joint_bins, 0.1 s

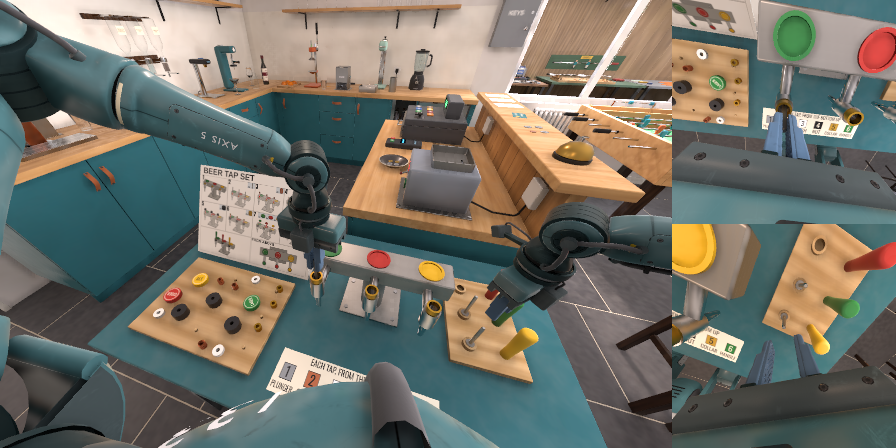R joints 111 57 -124 117 -86 71 -159, 398 -256 181, 0 0 -100, 57 -82 0, 29. L joints 125 28 -127 114 -66 62 -122, 394 114 238, -1 0 -100, -20 -98 0, 7. Torso joints 454. Base. Head 11 40. Camera 112 16 591, 75 15 -64, 19 -98 0

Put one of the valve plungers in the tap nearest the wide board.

129 128 128 128 129 129 128 66 128 128 128 128 128 128 128 1 128 128 128 128 128 128
